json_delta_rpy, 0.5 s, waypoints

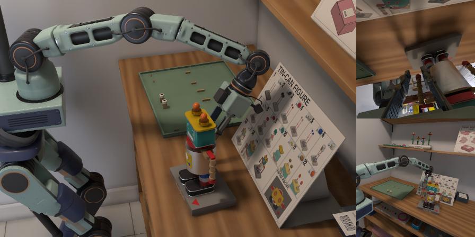R 499 -301 104, -58 -9 -81, 12 -99 2, 35. Base. Camera 222 -1551 1012, 14 83 -54, 98 -18 -4

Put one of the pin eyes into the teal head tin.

{"arm": {"position": {"x": 23.4, "y": 38.6, "z": 18.1}, "rotation": {"roll": 1.4, "pitch": -9.9, "yaw": -3.0}}, "base": {"forward": -0.1, "left": 0.1, "turn_left": 0.0}}
